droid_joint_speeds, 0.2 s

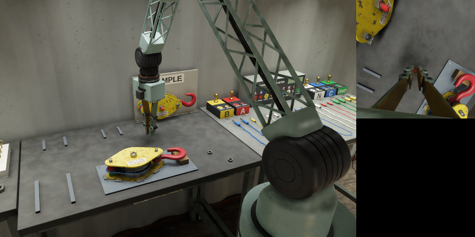R joints 81 41 108 0 30 79, 144 -735 64, 0 -1 -100, -34 94 -1, 13. Torso joints 147. Camera 520 376 694, -38 -82 -44, -91 42 1

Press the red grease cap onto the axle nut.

[-0.11, -0.27, 0.10, -0.04, 0.18, -0.30, 1.00, 0.000]
